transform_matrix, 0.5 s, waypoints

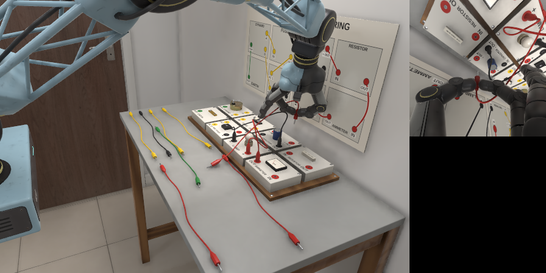R 873 -30 148, 24 26 -94, -62 78 6, 4, tips 0 -15 159, 30 95 176, 0 12 161, -30 95 177. Camera 241 -652 503, 42 79 -46, 89 -46 0
matrix: -0.745 -0.624 0.235 0.873 -0.571 0.779 0.258 -0.030 -0.345 0.058 -0.937 0.148; gripper: 0.004; thumb: 0.000 -0.015 0.159; index: 0.030 0.095 0.176; middle: 0.000 0.012 0.161; ring: -0.030 0.095 0.177

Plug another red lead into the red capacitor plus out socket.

matrix: -0.761 -0.599 0.249 0.875 -0.548 0.799 0.245 -0.027 -0.346 0.050 -0.937 0.087; gripper: 0.000; thumb: 0.000 -0.005 0.152; index: 0.030 0.094 0.176; middle: 0.000 -0.004 0.152; ring: -0.030 0.094 0.176
